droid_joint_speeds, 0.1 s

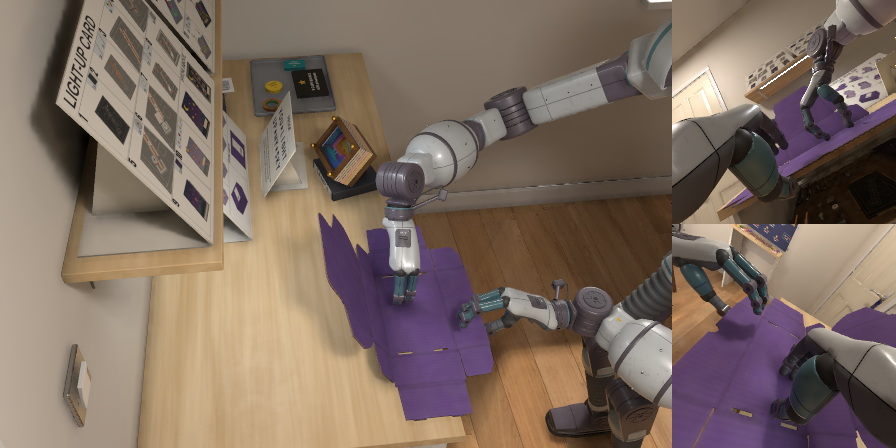R joints 57 34 -47 96 73 -70 -41, 660 -64 823, 0 0 -100, 16 99 0, 44, tips 21 25 153, 30 89 155, 6 90 155. L joints 16 34 -52 121 -75 -58 91, 529 63 829, 81 0 -59, -59 0 -81, 51, tips 22 -21 153, 30 -93 154, 6 -93 154. Torso joints 503. Base. Camera 945 945 2063, -9 -70 -71, -99 12 1

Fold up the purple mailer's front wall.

[-0.02, 0.00, 0.00, -0.01, 0.00, 0.01, -0.01, 0.65, 0.000, 0.000, 0.000, 0.000, 0.000, 0.000, 0.000, 0.000, 0.000, 0.15, 0.01, 0.09, 0.30, 0.65, -0.08, -0.56, 0.58, 0.000, 0.000, 0.000, 0.000, 0.000, 0.000, 0.000, 0.000, 0.000, 0.005, 0.000, 0.000, 0.00]
